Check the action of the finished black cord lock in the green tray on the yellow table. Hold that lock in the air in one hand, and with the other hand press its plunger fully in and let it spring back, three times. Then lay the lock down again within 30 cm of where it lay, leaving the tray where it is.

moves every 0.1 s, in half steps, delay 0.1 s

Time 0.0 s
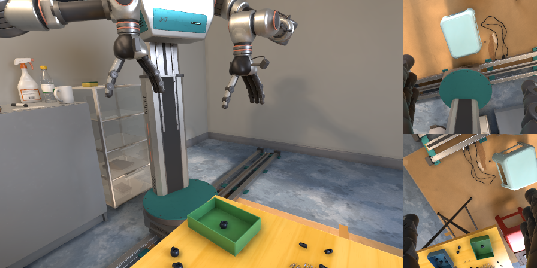C516 R453510411500600500582500557126t500425645i523574647m500574647r477574647e367456416 L535525433500600500418500443126t500576645i523426647m500426647r477426647e587460497

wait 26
B499502498
B498504495
B498505494
B499504496
B501499502
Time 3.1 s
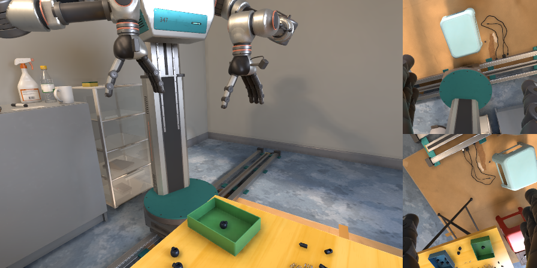C516 R452510413500600500583500556126t500425645i523574647m500574647r477574647e366456418 L534525433500600500417500444126t500576645i523426647m500426647r477426647e588460497

R501504498
R499508497e500506500 L499500497e501504498
R498512499e500510500 Le503506499
R498512503e497514501 Le504508498
R501516503e497518501 L501498503e504510498
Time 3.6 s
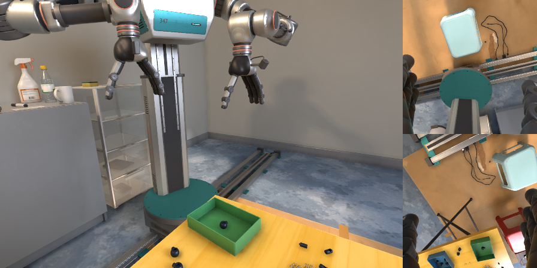C516 R452512412500600500583500556126t500425645i523574647m500574647r477574647e367457418 L535525433500600500417500444126t500576645i523426647m500426647r477426647e588460497

R500520500e500522500 Le504512498
R499524497e502526501 Le503514495
R500528500e501530503 Le503516495
R499530502e499534502 Le505516496
R500532500e500536500 Le506518494
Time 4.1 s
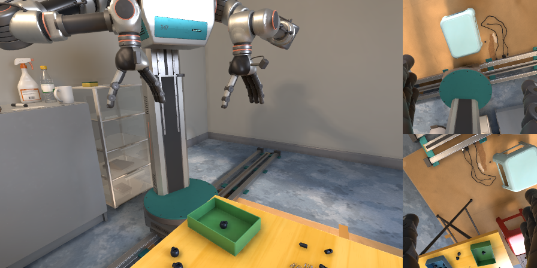C516 R452518413500600500583500556126t500425645i523574647m500574647r477574647e367463418 L535524433500600500417500444126t500576645i523426647m500426647r477426647e589464496

R500534500e500536500 Le504520493
R501536498e500538500 Le504520493
R500538500e500540500 Le504522493
R500540500e500542500 L500498500e504522493
R500542500e500542500 Le504522493
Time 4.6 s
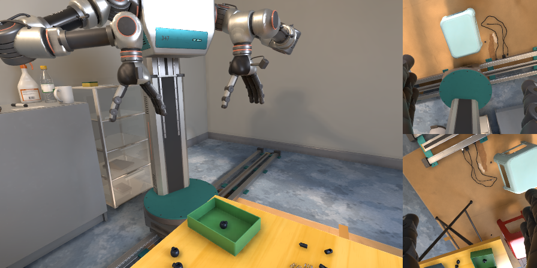C516 R452529413500600500583500556126t500425645i523574647m500574647r477574647e367474418 L535524433500600500417500444126t500576645i523426647m500426647r477426647e591470495

R500544500e500542500 Le502522492
R500544500e500542500 Le502522492
R500546500e499542502 Le502522492
R500546500e499542502 Le502520492
R500544500e499542502 Le502520492
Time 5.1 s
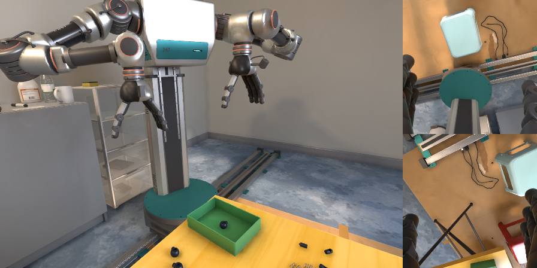C516 R452541413500600500583500556126t500425645i523574647m500574647r477574647e367485419 L535524433500600500417500444126t500576645i523426647m500426647r477426647e592476493

R500542500e500542500 Le502522492
R500542500e500542500 Le501522491
R500542500e500542500 Le501522491
R500542500e500542500 Le501520491
R500540500e500542500 Le501520491
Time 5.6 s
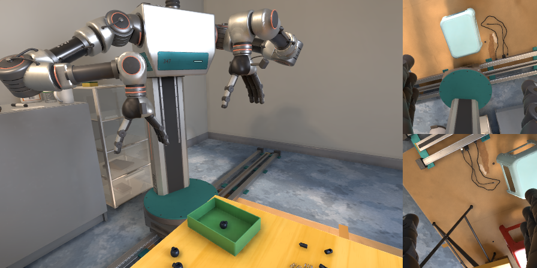C516 R452553413500600500583500556126t500425645i523574647m500574647r477574647e367497419 L535524433500600500417500444126t500576645i523426647m500426647r477426647e592482491

R500538500e500540500 Le500522493
R500534500e500538500 L500502500e500520493
R500532500e501536498 Le500518493
R500530500e499536497 Le500518493
R500528500e501530498 Le499516495
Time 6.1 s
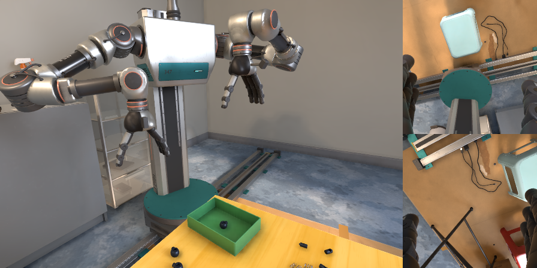C516 R452563413500600500583500556126t500425645i523574647m500574647r477574647e367508418 L535525433500600500417500444126t500576645i523426647m500426647r477426647e593487489

R500524500e500524500 Le499512495
R500522500e500520500 Le498510496
R500518500e500518500 Le499508497
R500514500e500514500
R500512500e500512500 L500502500
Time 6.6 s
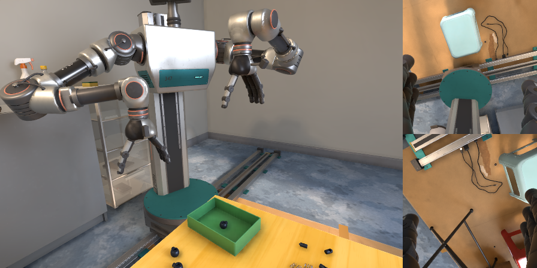C516 R452569413500600500583500556126t500425645i523574647m500574647r477574647e367515418 L535524433500600500417500444126t500576645i523426647m500426647r477426647e592490488

hold
hold
R500502500
hold
hold
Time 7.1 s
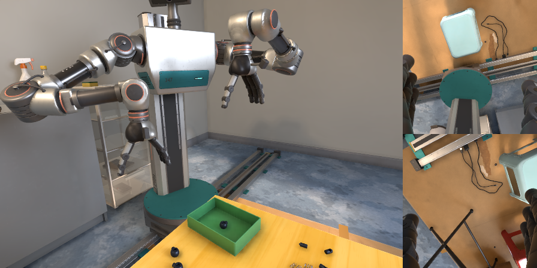C516 R452570413500600500583500556126t500425645i523574647m500574647r477574647e367516418 L535525433500600500417500444126t500576645i523426647m500426647r477426647e592491487

hold
R500500500i500502499r500502499
Ri500509496r500509496
Ri500514493r500514493
Ri500519489r500519489
Ri500515491r500515491
Ri500513491r500513491
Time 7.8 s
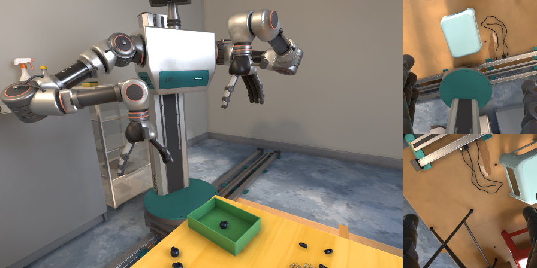C516 R452570413500600500583500556126t500425645i523587640m500574647r477587640e367516418 L535525433500600500417500444126t500576645i523426647m500426647r477426647e592491487

Ri500509493r500509493
Ri500507494r500507494
hold
R506496494500504500500t500505500i500502498m500495500r500502498 L500502496499500502500
R517490480500512500500t500511500m500490500 L504504486494500506500e508498507
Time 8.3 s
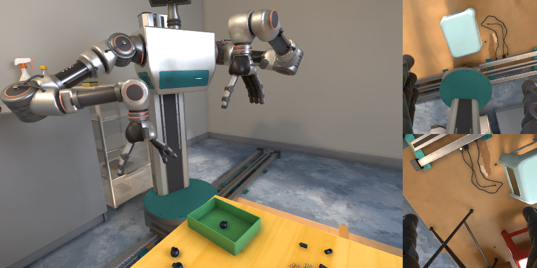C516 R452570413500600500583500556126t500424645i523602630m500574647r477602630e367516418 L535525433500600500417500444126t500576645i523426647m500426647r477426647e592491487

R531484463500522500500t500511500m500489500 L509508477488500509500e517492515
R544478449500530500500t500510499m500489499 L511510469486500512500e521496519
R548476442500534500500t500508499m500489499 L512510463485500514500
R550478439500536500500t500507500m500489500e558502465 L512512460482498515500
R552480440500536500500t500506500m500488500e556482456 L511512462482498515500
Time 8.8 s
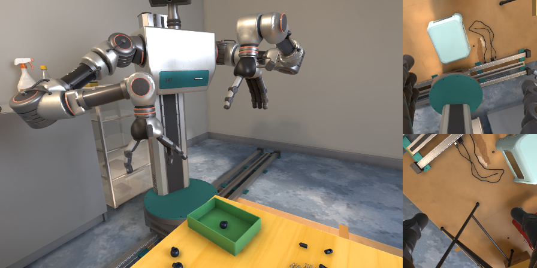C516 R461565402500600500593500536101t500439645i523602629m500557647r477602629e377521414 L537527426491599490418487444126t500576645i523426647m500426647r477426647e596491491

R553482438500536500500t500507500m500487497e553476457 L512512463482500515500
R551484437498534499500t500508500m500488493e556488468 L512514463481500517500
R551486437498534499500t500508499m500487486e557488471 L511514462481500517500
R553488438498536499500t500509499m500489487e557484471 L510514464482498515500
R553490438498536499500t500509496m500490491 L511512462482498515500
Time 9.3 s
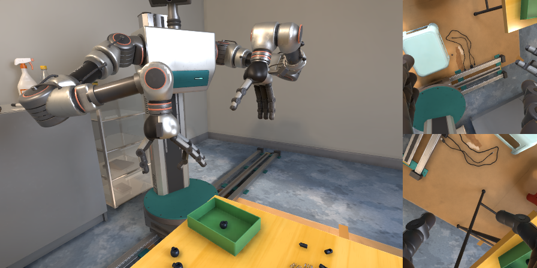C516 R475560385500600500600500503071t500448645i523602629m500537639r477602629e393517403 L539530415477594474421466448126t500576645i523426647m500426647r477426647e598498496

R551494437498534499500t500510493m500490497 L512514463482500515500
R551496437498534499500t500510490m500490499 L512514463482500515500
R553498438498536499500t500512487m500495500 L511512462482498515500
R554500436498536499500t500511490m500495500 L511514462482498515500
R552504435498536499500t500508494 L511514462480498514500
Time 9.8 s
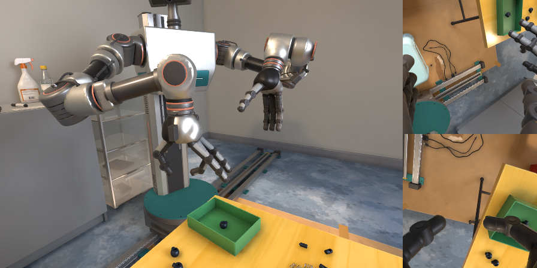C516 R490559367500600501595500469040t500464635i523602629m500522631r477602629e412516398 L542534405465585460428448454126t500576645i523426647m500426647r477426647e598506500

R551508437498536499500t500506498 L510514464481498517500
R550512439498534499500t500505500 L508514463481500517500
R550518439497534501500t500508501 L509514461482500515500
R544524445497530501500t500504499i500499501m500496498r500499501 L509512466483498513500
R532532461497516498500t500501500i500500501m500499500r500500501 L506510474487498511500
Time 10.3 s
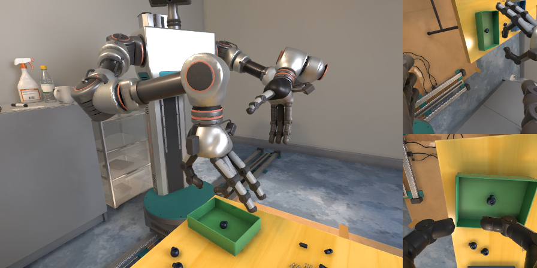C516 R504561350500600501579501439026t500475629i523602629m500519631r477602629e434513397 L545537394454571447437431464126t500576645i523426647m500426647r477426647e595515502

R518530478t500500499m500499500 L505506484491500507500
R508516491497500501500t500504499i500497503m500495498r500497503
R501504498497500501500t500500501i500499500m500501500r500499500
Rt500502501i500501499r500501499 L500500500499498502500
Ri500502498r500502498
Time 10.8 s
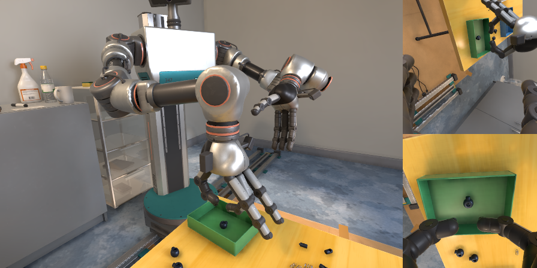C516 R509566344500600500574500433019t500478628i523601631m500515629r477601631e443512398 L546538390450565442440426469126t500576645i523426647m500426647r477426647e593519502

Rm500502501 L498500499500500500500
hold
hold
hold
L498500499
hold
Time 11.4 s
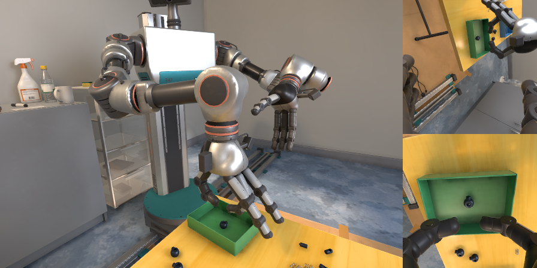C516 R509566344500600500574500433022t500479629i523602629m500519630r477602629e442512398 L545538390450564442441426468126t500576645i523426647m500426647r477426647e593519502

hold
hold
R502520501500504500500
R503540502500506500500
R501546503
R499540502
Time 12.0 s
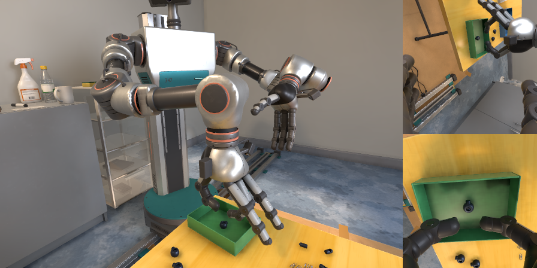C516 R509570344500600500573500432022t500479629i523602629m500519630r477602629e443514399 L545538390450564442441426468126t500576645i523426647m500426647r477426647e593519502

R500530500500500500500
R500520500
R500510500
hold
hold
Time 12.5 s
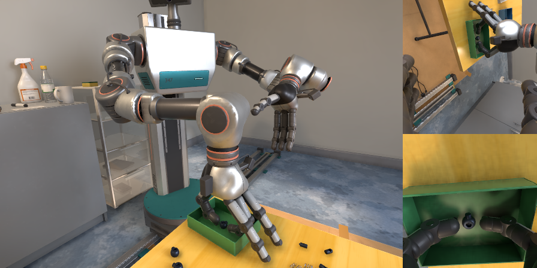C516 R509578344500600500573500431022t500479629i523602629m500519630r477602629e445516401 L545538389450564442441426468126t500576645i523426647m500426647r477426647e593519502

R500502500t500503500m500497500
Rt500505500m500495500
R500502500t500505500m500495500
Rt500504500m500495500
Rt500503500m500495500
R500500500t500500499i500500501m500497498r500500501
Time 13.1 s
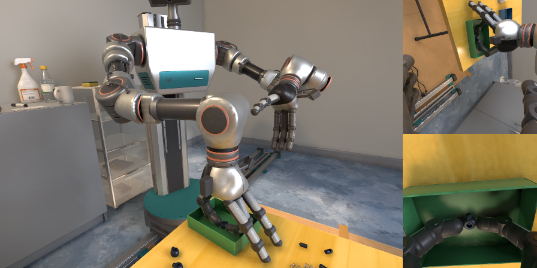C516 R509578344500600500573500431013t500484629i523602629m500514631r477602629e445516401 L545538390450564442441426468126t500576645i523426647m500426647r477426647e593519502

Rt500504496i500496504m500491494r500496504
Rt500508494i500494505m500485490r500494505
Rt500510494i500492507m500485491r500492507
Rt500510495i500493505m500485492r500493505
Rt500510495i500505495m500485492r500505495
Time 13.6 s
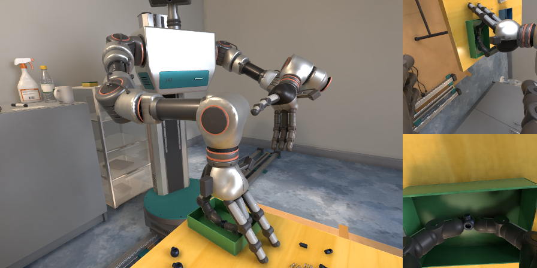C516 R509578344500600500573500431009t500484628i523598633m500511629r477598633e445516401 L545538390450564442441426468126t500576645i523426647m500426647r477426647e593519502

Ri500509492r500509492
hold
Ri500503497r500503497
hold
Ri500499501r500499501
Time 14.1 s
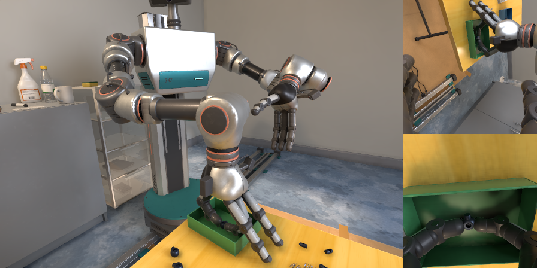C516 R509578344500600500573500431009t500485628i523604627m500511629r477604627e445516401 L545538389450564442441426468126t500576645i523426647m500426647r477426647e593519502

Ri500499502r500499502
hold
hold
hold
R500486500 L490498489
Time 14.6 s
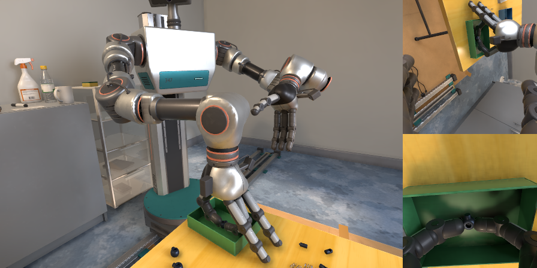C516 R509578344500600500573500431009t500485628i523602630m500511629r477602630e445516401 L545538389450564442441426468126t500576645i523426647m500426647r477426647e593519502

R499470502501500498500 L479498476
R497446505511500490500e477478484 L467496465
R498424508520500482500 L462496459
R497414510525500478500 L460496458500498500500
R495418513526500476500 L460500458
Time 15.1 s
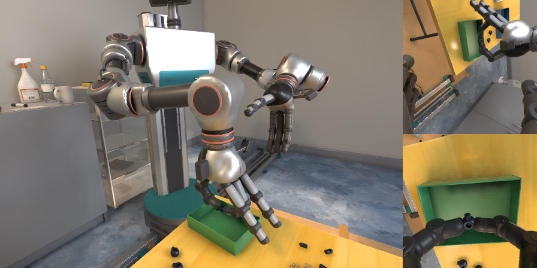C516 R509567345507600507573500431009t500485628i523601631m500511629r477601631e440512398 L539537382450564442441426469126t500576645i523426647m500426647r477426647e588517495

R495420516529500475500 L461502456
R496420519530500473500 L461506456
R494422518530500473500 L460512458
R495426520529500475500 L463514460500498500500
R497438517523500481500e480480491 L471516467
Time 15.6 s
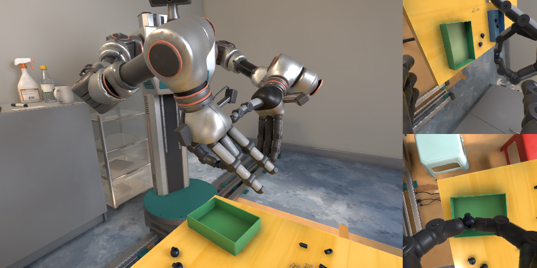C516 R508544350530590531573500431009t500485628i523601631m500511629r477601631e434508395 L528539371450564442441426468126t500576645i523426647m500426647r477426647e576514484

R497456512515500486500e477476489 L481514477498498499500
R499476506510500492500e485484494 L490508489
R499492502
hold
hold
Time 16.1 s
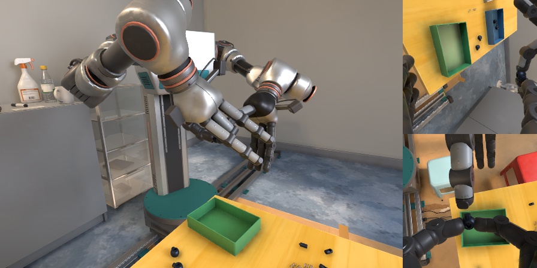C516 R508534353539582541572500431009t500485628i523601631m500511629r477601631e429504393 L523542365451564441441426468126t500576645i523426647m500426647r477426647e570513480

hold
L495506492
L489514487
L486514485
L489510487
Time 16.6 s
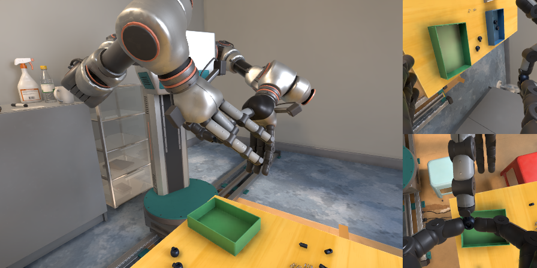C516 R508534353539582542572500431009t500485628i523601631m500511629r477601631e430504393 L522543363451564441442426468126t500576645i523426647m500426647r477426647e568513479

L492508490
L492508493
hold
hold
hold
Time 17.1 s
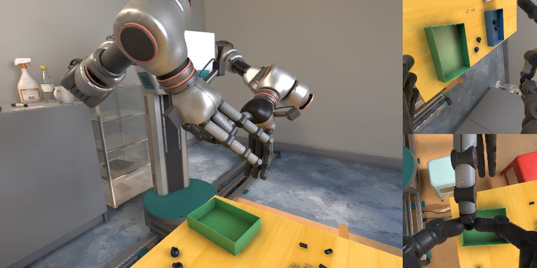C516 R507534353539582542572500431009t500485628i523601631m500511629r477601631e429504393 L520545362450563440442425469126t500577644i523426647m500426647r477426647e565513478

L505494508t500498501
L513486517
L511488513
L502496504
L493506491
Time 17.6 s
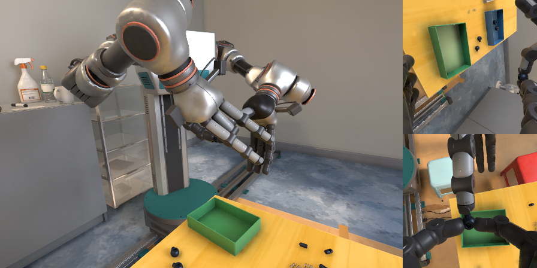C516 R508534354539582542572500431009t500485628i523601631m500511629r477601631e430504393 L522543364451564441442425468126t500575645i523426647m500426647r477426647e569514479

L489512487t500501500
L490510489
L492508493
L494504494
Lt500499500
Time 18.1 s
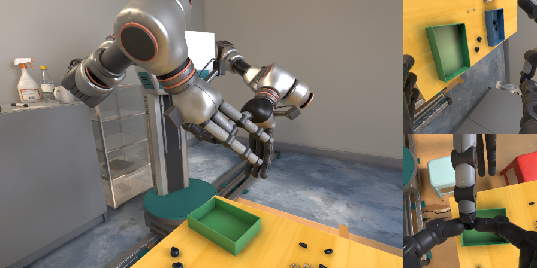C516 R507534353539582542572500431009t500485628i523601631m500511629r477601631e429504393 L521545362450563441442425468126t500577645i523426647m500426647r477426647e566513478

hold
hold
L505494508t500499500
L511486516
L509490512t500499500
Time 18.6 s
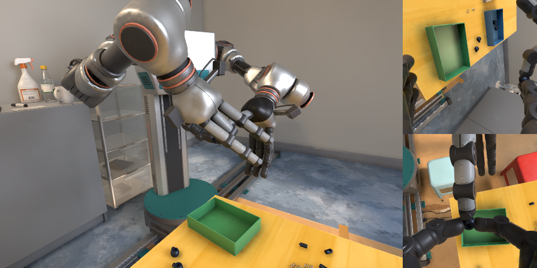C516 R507534353540582542572500431009t500485628i523601631m500511629r477601631e429504393 L521543363450563441442425468126t500576645i523426647m500426647r477426647e567514478

hold
L497506494
L491512488t500501500
L490510489
L491508492
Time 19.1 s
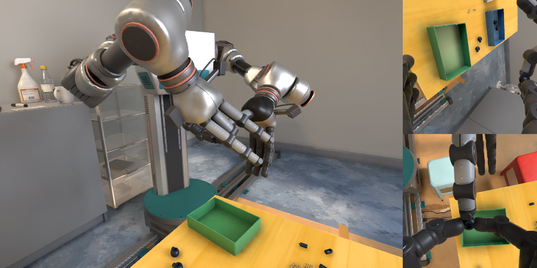C516 R507534353539582542572500431009t500485628i523601631m500511629r477601631e430504393 L521544363451564441442425468126t500576645i523426647m500426647r477426647e567513478

hold
hold
hold
L505494508t500499501
R503500502 L513484517
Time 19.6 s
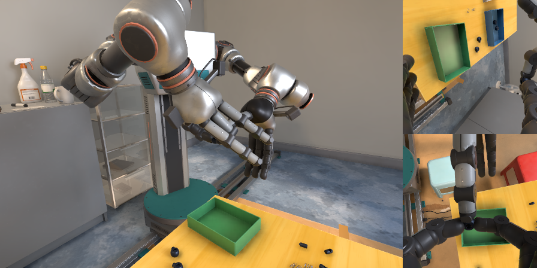C516 R507534353539582542572500431009t500485628i523601631m500511629r477601631e429504393 L521544362450563441442425468126t500576645i523426647m500426647r477426647e566513478

R505510496494500506500 L521480524
R504524489487500511500 L528480531
R506538482481500517500 L534482536
R505546480478500522500 L538484541e542512534
R505550480475500522500 L541488545
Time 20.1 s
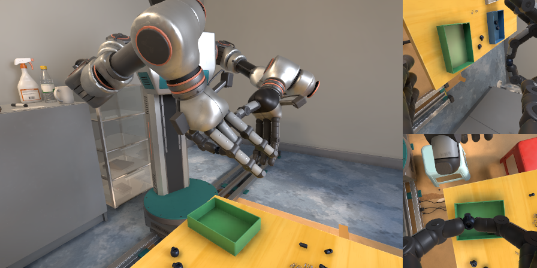C516 R508541350531589533572500431009t500485628i523601631m500511629r477601631e432504393 L528539370451564441441426468126t500575645i523426647m500426647r477426647e576514483

R506552482474500524500 L544492544t500500499
R505554484474500524500 L542496543
R505554487475500522500 L542498543
R505556491475498522500 L542498543t500501500
R503554495475498522500 L540500542
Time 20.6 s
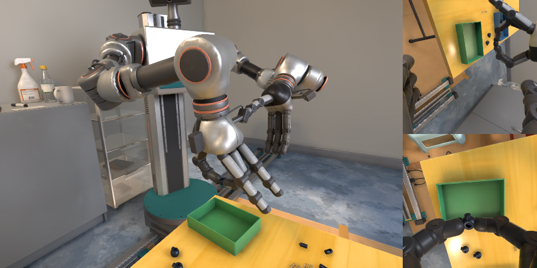C516 R509554346513598514573500431009t500485628i523601631m500511629r477601631e438506395 L538538381451564441441426468126t500575645i523426647m500426647r477426647e587517495

R502550497482500515500 L534502534
R501542498490500508500 L525502524
R500526500 L512502512
R500508500
R500500500498500499500
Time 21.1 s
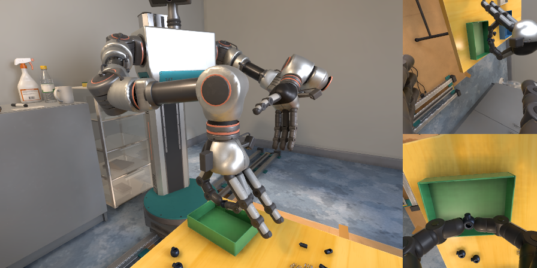C516 R509566345500600501573500432009t500485628i523601631m500511629r477601631e442510397 L546538389451564441442426468126t500576645i523426647m500426647r477426647e594518503

L500500500
hold
hold
hold
R498520499
R498538499502502501500
